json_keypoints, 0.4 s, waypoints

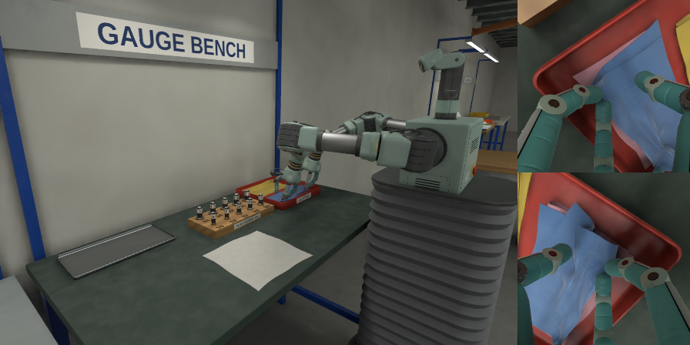R 607 -95 908, 26 0 -97, -97 0 -26, 28, tips 0 -45 146, 9 5 147, -9 5 147. L 596 102 906, 33 -1 -94, 94 1 33, 27, tips 0 45 147, 9 -5 147, -9 -5 146. Base. Camera -192 1156 1372, 64 -72 -26, -75 -67 0
{"right": {"points": [576.4, -95.2, 1024.1, 630.1, -95.3, 914.2, 584.0, -95.3, 902.0], "thumb": [0.0, -45.2, 146.5], "index": [8.7, 5.2, 146.7], "middle": [-9.1, 4.9, 146.7]}, "left": {"points": [555.8, 102.5, 1019.6, 618.2, 101.9, 914.4, 573.7, 101.6, 898.6], "thumb": [0.0, 44.7, 146.7], "index": [9.0, -5.0, 146.6], "middle": [-8.6, -5.0, 146.5]}, "base": [0.0, 0.0, 0.000]}

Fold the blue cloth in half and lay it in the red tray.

{"right": {"points": [639.1, -107.1, 1044.4, 656.6, -106.8, 923.4, 609.4, -106.8, 925.8], "thumb": [0.0, -45.3, 146.5], "index": [9.0, 4.7, 146.4], "middle": [-9.0, 5.3, 146.5]}, "left": {"points": [559.7, 118.8, 1076.2, 611.4, 118.4, 965.5, 566.5, 118.2, 954.2], "thumb": [0.0, 44.6, 146.5], "index": [9.0, -5.0, 146.8], "middle": [-8.0, -5.0, 146.9]}}
